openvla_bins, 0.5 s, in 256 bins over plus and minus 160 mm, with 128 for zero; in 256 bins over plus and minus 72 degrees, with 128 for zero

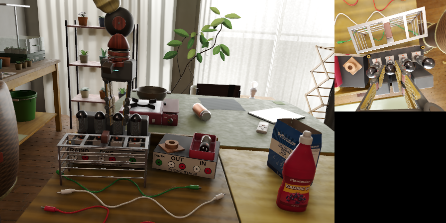R -149 19 870, -6 95 31, -98 -11 13, 31. Base. Camera 445, 6 -95 -31

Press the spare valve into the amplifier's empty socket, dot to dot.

127 132 129 128 128 129 88 128 128 128
